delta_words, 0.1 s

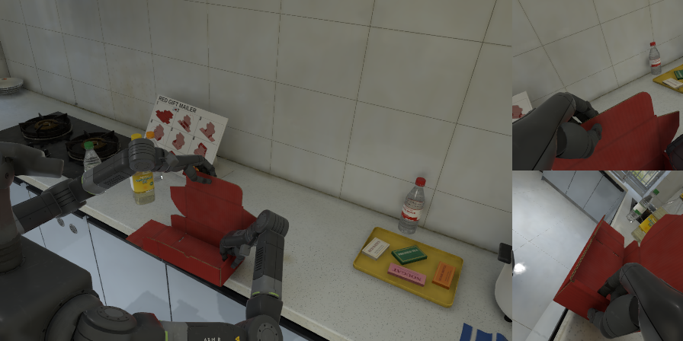R -43 852 887, -7 100 3, -85 -8 52, 0, tips 15 39 123, 16 57 124, 7 45 63, -10 42 56, -22 41 51. L -124 649 1004, 46 89 2, -59 32 -75, 0, tips 18 -59 115, 21 -71 125, 4 -66 124, -13 -65 121, -28 -81 110. Base. Camera 1702, 2 51 86, 100 -4 0

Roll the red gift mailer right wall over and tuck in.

R right 2 down 4 near 1 tipaway 0t500499500i500501500m500499500r501500500l500500500 L right 2 down 1 tipaway 0t500501500i500499500m500499500r500498501l500500500 B500500500
